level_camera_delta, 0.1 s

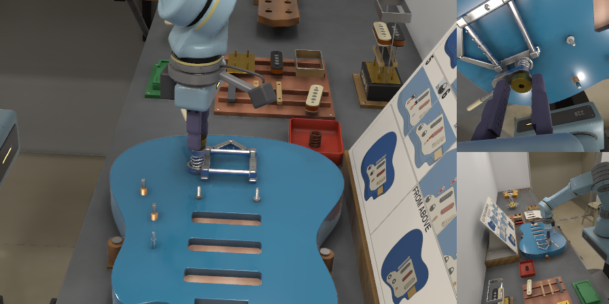R -25 484 868, 0 100 0, -22 0 -98, 28. Base. Camera 583, 2 50 87, 100 -4 0

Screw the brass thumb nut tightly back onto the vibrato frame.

R506499500501444500500 B500500500
